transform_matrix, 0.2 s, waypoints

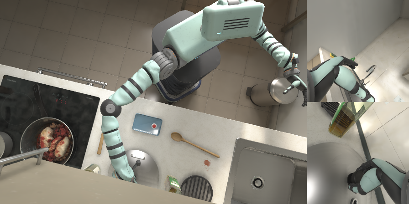R 474 -654 53, -12 -12 -99, 99 -13 -10, 23, tips 13 20 104, 18 56 105, 4 55 104. L 511 209 216, 43 -89 16, -89 -44 -7, 81, tips 13 10 103, 18 -89 104, 3 -89 105. Base. Camera 263 -399 1046, -8 5 -100, 51 86 0
right matrix: 0.112 0.987 -0.118 0.474 0.985 -0.126 -0.122 -0.654 -0.135 -0.102 -0.986 0.053; gripper: 0.023; thumb: 0.013 0.020 0.104; index: 0.018 0.056 0.105; middle: 0.004 0.055 0.104
left matrix: -0.136 -0.893 0.429 0.511 0.117 -0.444 -0.888 0.209 0.984 -0.071 0.165 0.216; gripper: 0.081; thumb: 0.013 0.010 0.103; index: 0.018 -0.089 0.104; middle: 0.003 -0.089 0.105
base: 0.000 0.000 0.000

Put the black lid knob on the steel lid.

right matrix: 0.272 0.953 -0.137 0.474 0.953 -0.286 -0.099 -0.654 -0.133 -0.104 -0.986 0.054; gripper: 0.008; thumb: 0.014 0.034 0.101; index: 0.017 0.048 0.103; middle: 0.004 0.052 0.103
left matrix: -0.137 -0.893 0.429 0.510 0.117 -0.444 -0.888 0.209 0.984 -0.072 0.166 0.216
